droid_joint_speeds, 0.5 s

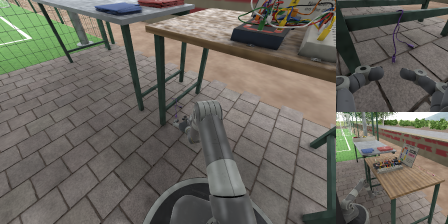R joints -22 69 -5 97 1 -66 117, 758 300 114, 77 52 -37, 56 -83 0, 29, tips 0 -27 158, 30 125 157, 0 25 160, -30 123 158. Torso joints 98. Base. Head 17 46. Camera 17 181 969, 67 21 -72, 30 -96 0

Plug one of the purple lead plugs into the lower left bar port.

[0.00, 0.10, 0.00, -0.20, -0.04, 0.14, -0.01, 0.81, 0.000, 0.000, 0.000, 0.000, 0.000, 0.000, 0.000, 0.000, 0.000, 0.000, 0.000, 0.000, 0.000, 0.000, 0.000, 0.000, 0.00, 0.00]
